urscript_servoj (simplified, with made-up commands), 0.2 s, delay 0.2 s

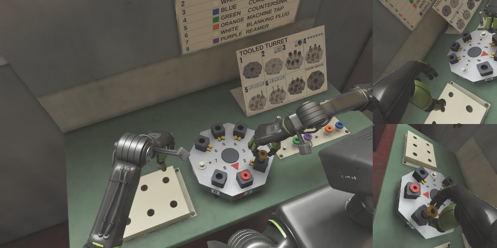R joints 81 35 -74 133 -110 73 -142, 336 -3 157, 0 0 -100, 51 86 -1, 24, tips 15 26 124, 24 66 126, 6 66 125, -10 42 56, -22 42 51. L joints 119 85 -89 121 103 -77 8, 380 313 276, 0 0 -100, -86 51 0, 58, tips 15 -10 125, 24 -83 126, 6 -83 125, -10 -40 66, -21 -40 59. Torso joints 467. Base. Camera -42 339 929, 61 -15 -78, -34 -93 -10
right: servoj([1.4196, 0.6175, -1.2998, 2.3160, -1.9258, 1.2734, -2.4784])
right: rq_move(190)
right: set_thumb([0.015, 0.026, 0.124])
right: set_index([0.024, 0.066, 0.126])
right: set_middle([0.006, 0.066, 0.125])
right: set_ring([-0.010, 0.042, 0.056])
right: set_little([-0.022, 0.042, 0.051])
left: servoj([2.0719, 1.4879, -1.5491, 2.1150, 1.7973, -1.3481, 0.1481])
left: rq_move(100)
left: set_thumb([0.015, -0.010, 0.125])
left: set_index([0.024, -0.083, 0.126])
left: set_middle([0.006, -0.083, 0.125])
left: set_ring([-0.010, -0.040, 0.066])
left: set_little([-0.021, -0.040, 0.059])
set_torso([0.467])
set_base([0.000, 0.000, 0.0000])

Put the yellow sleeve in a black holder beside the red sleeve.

right: servoj([1.3712, 0.6250, -1.3368, 2.3251, -1.9973, 1.2490, -2.4769])
right: rq_move(230)
right: set_thumb([0.015, 0.037, 0.121])
right: set_index([0.023, 0.059, 0.124])
right: set_middle([0.006, 0.062, 0.123])
right: set_little([-0.021, 0.041, 0.051])
left: rq_move(101)
left: set_index([0.024, -0.084, 0.126])
left: set_middle([0.006, -0.084, 0.125])
left: set_little([-0.022, -0.040, 0.058])
set_base([0.000, 0.000, 0.0001])
